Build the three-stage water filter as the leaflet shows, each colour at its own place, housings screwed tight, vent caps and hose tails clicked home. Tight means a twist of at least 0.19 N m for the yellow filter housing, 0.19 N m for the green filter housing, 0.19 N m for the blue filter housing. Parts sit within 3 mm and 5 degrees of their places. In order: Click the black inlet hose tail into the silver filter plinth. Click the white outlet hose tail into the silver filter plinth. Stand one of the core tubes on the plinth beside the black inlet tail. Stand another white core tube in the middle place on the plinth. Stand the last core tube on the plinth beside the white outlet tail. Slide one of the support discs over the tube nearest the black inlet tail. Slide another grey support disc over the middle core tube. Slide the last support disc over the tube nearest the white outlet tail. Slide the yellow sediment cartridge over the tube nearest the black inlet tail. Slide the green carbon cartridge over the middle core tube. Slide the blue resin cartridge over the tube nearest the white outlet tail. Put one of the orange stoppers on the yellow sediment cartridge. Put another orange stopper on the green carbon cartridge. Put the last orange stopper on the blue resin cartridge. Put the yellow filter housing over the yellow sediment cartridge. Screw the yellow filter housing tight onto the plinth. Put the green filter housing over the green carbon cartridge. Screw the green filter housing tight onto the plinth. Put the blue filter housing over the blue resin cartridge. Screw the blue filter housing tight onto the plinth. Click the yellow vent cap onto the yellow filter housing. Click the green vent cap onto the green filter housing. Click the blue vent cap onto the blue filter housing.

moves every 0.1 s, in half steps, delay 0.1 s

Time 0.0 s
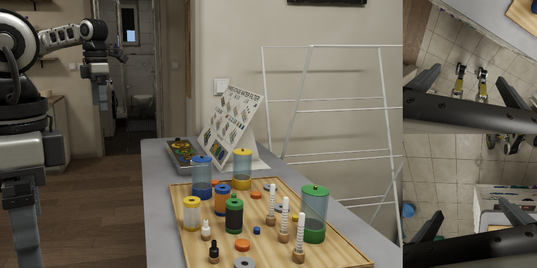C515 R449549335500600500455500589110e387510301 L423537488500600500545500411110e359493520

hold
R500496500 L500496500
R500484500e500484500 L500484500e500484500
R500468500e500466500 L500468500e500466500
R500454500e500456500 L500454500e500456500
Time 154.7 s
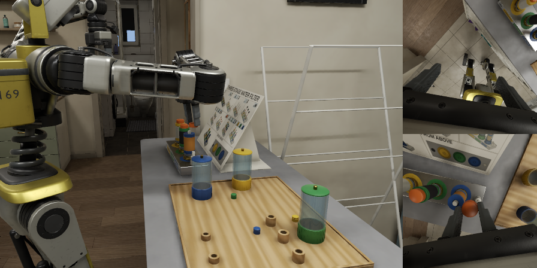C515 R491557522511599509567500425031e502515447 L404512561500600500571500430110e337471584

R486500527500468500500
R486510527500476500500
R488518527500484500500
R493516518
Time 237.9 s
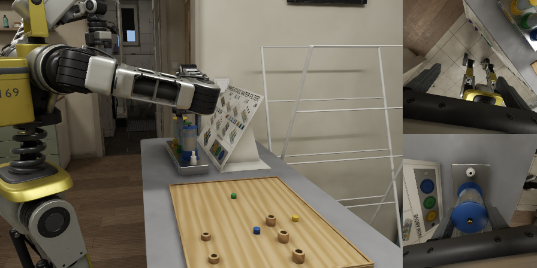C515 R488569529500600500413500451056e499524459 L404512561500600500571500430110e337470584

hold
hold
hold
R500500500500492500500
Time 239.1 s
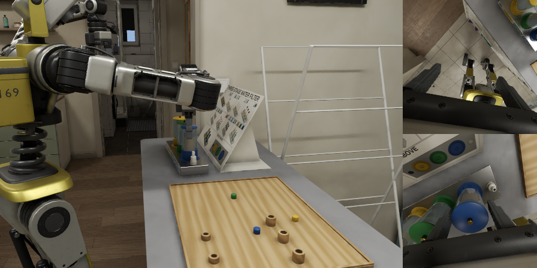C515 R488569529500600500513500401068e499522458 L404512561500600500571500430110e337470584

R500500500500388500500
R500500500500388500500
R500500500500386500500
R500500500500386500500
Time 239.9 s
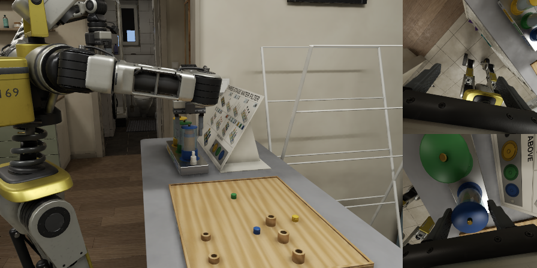C515 R488570529500600501597500525068e500519458 L404512561500600500571500430110e337470584

R500500500498388500500
R500500500500386500500
R500500500500386500500
R500500500500388500500
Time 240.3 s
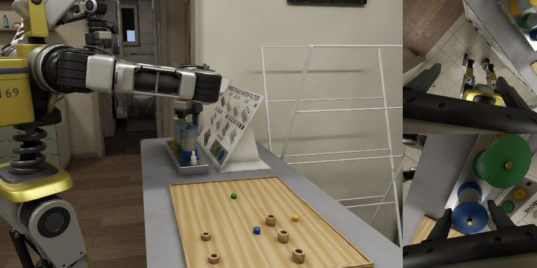C515 R488570529500600500545500589068e500517458 L404512561500600500571500430110e337470584

R500500500500388500500
R500498500500388500500
R500498500498388500500
R500500500498388500500
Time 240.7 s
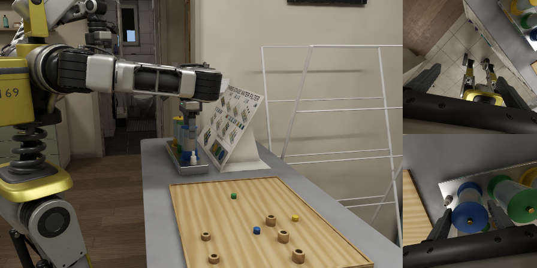C515 R488569529500600500463500593068e500516458 L404512561500600500571500430110e337470584

R500502500500386502500
R500500500500390502500
R500500500500414500500
R500500500500440500482
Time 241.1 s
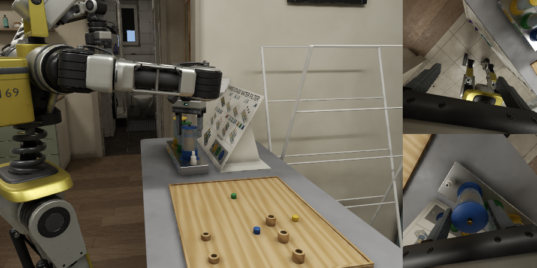C515 R488569529499600500406499534068e500515458 L404512561500600500571500430110e337470584

R500500500500468500500
hold
hold
R500500500500508500500
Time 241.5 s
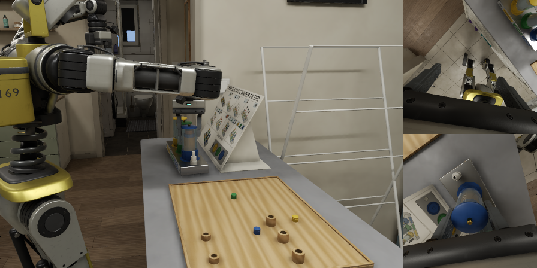C515 R488569529499600500400499507057e500515458 L404512561500600500571500430110e337470584

R500500500500548500500e500496502
R500500500500592500500
R500500500500614500500
R500500500500616500500
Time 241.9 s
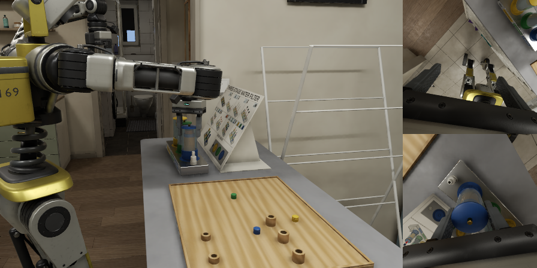C515 R488570529499600500409499541057e500515458 L404512561500600500571500430110e337470584

R500500500500616500500
R500500500500618500500
R500500500500618500500
R500500500500616500500
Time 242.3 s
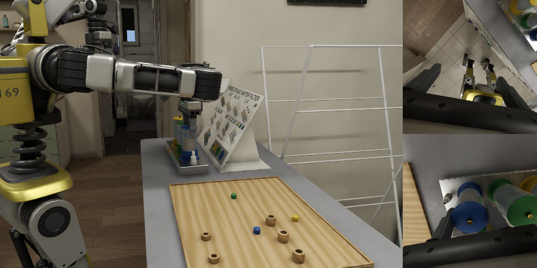C515 R488570529499600500473500596057e500516458 L404512561500600500571500430110e337470584

R500500500500616500500
R500500500500616500500e500500504
R500500500500616500500
R500500500500618500500
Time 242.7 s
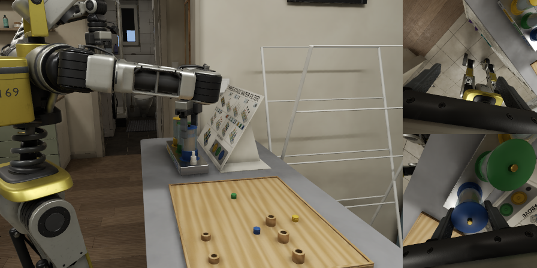C515 R488570529500600500557500582057e500517458 L404512561500600500571500430110e337470584

R500500500500618500500
R500500500500616500500
R500500500500616500500
R500500500500618500500
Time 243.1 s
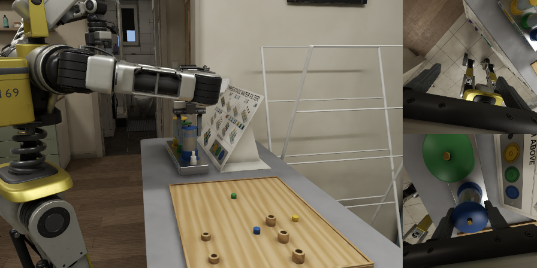C515 R488570529500600500600500509057e500519458 L404512561500600500571500430110e337470584

R500500500500618500500
R500500500500616500500
R500500500500616500500
R500500500500616500500
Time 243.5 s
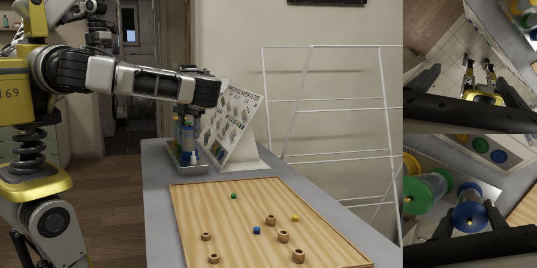C515 R488570529500600500571500429057e499521458 L404512561500600500571500430110e337470584

R500500500500616500500e500500500
R500500500500618500500
R500500500500618500500
R500500500500616500500
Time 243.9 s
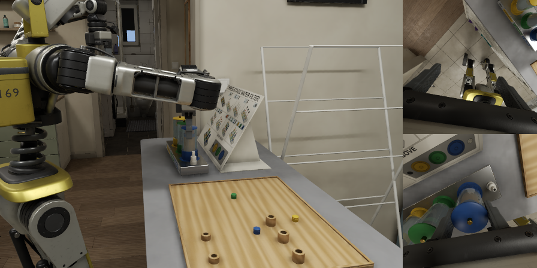C515 R488570529500600500491500400057e499522458 L404512561500600500571500430110e337470584

R500500500500616500500
R500500500500610500500
R500500500500568500500
R500500500500524500500
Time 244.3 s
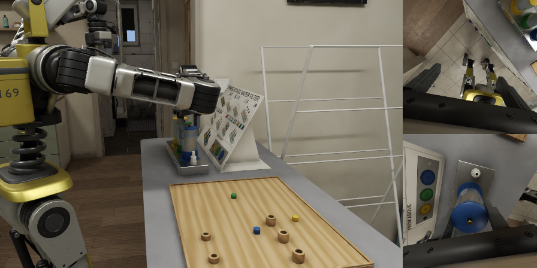C515 R488570529500600500419500442057e499524458 L404512561500600500571500430110e337470584

hold
hold
R500500500500500500511
hold
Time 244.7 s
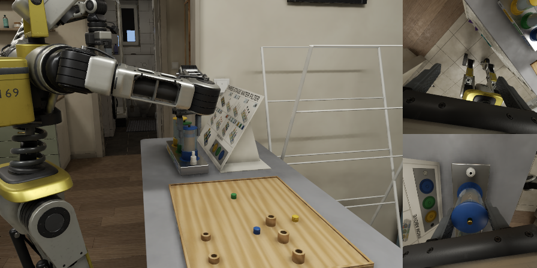C515 R488570529500600500413500451057e499524458 L404512561500600500571500430110e337470584

hold
hold
R500500500500492500500
R500500500500452500500
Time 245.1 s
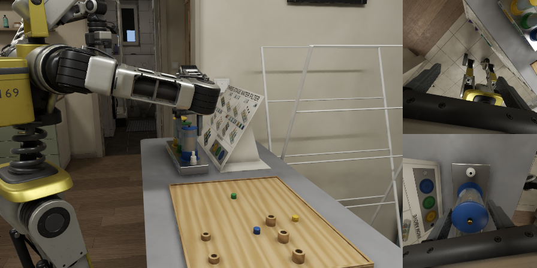C515 R488570529500600500413500450068e499524458 L404512561500600500571500430110e337470584

R500500500500410500500
R500500500500392500500
R500500500500388500500
R500500500500386500500
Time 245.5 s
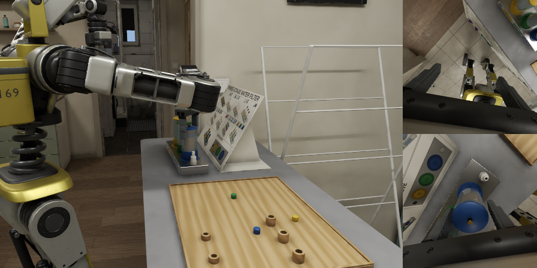C515 R488570529500600500462500408068e499523458 L404512561500600500571500430110e337470584

R500500500500386500500
R500500500500386500500
R500500500500386500500
R500500500500386500500
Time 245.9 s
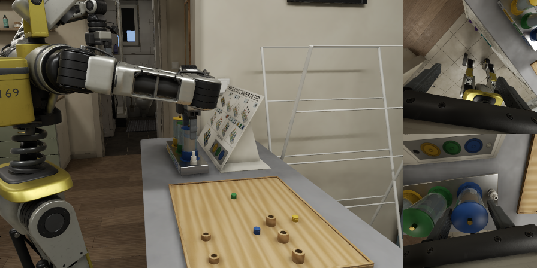C515 R488570529500600500545500411068e499521458 L404512561500600500571500430110e337470584

R500500500500386500500
R500500500500386500500
R500500500500386500500
R500500500500388500500
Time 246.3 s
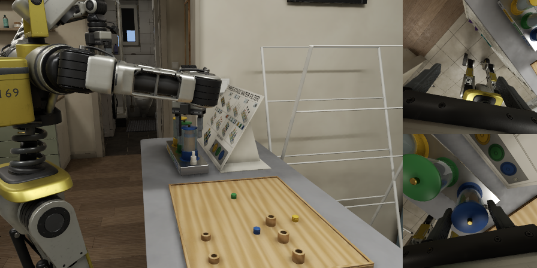C515 R488570529500600500597500475068e500520458 L404512561500600500571500430110e337470584

R500500500500388500500
R500500500500386500500
R500500500500390500500
R500500500500412500500
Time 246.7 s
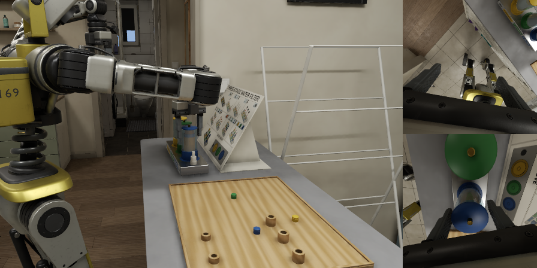C515 R488570529500600501583500556068e500518458 L404512561500600500571500430110e337470584

R500500500500440500483
R500500500500468500500
hold
hold
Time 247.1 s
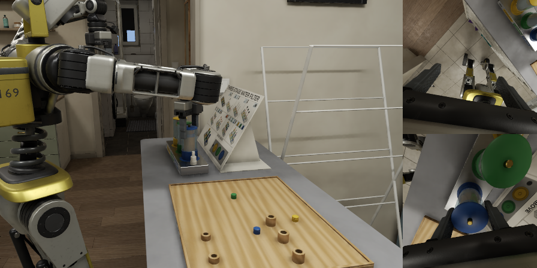C515 R488570529500600501555500583057e500518458 L404512561500600500571500430110e337470584

R500500500500508500500
R500500500500542500493
R500500500500580500504
R500500500500596500500e500498502
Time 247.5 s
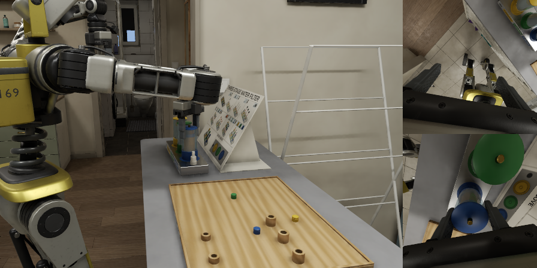C515 R488570529500600501572500570057e500518458 L404512561500600500571500430110e337470584

R500500500500600500500
R500500500500600500500
R500500500500600500500
R500500500500600500500
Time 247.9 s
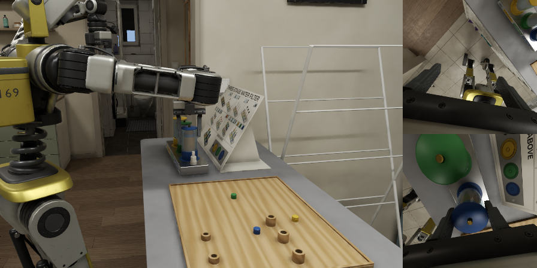C515 R488570529500600500600500502057e500518458 L404512561500600500571500430110e337470584

R500500500500600500500
R500500500500602500500
R500500500500600500500
R500500500500586500500
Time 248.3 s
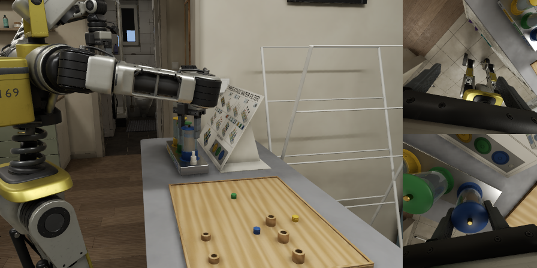C515 R488570529500600500574500433057e500520458 L404512561500600500571500430110e337470584

R500500500500574500500
R500500500500562500500
R500500500500550500500
R500500500500532498500
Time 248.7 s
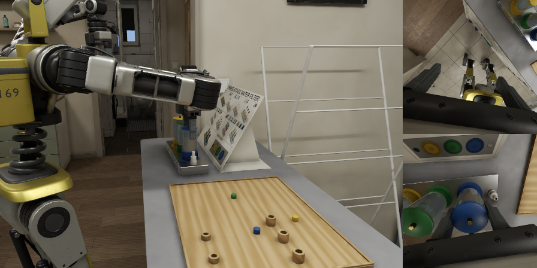C515 R488570529500600500533500406057e499521458 L404512561500600500571500430110e337470584

hold
R500500500500508500500
hold
R500500500500506500512
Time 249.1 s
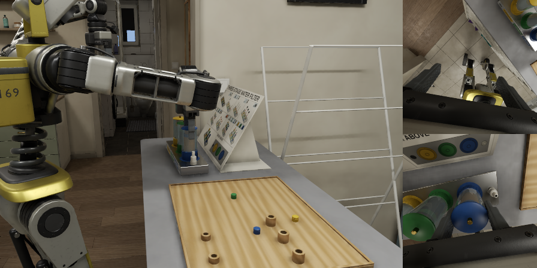C515 R488570529500600500526500404057e499522458 L404512561500600500571500430110e337470584

hold
hold
hold
hold
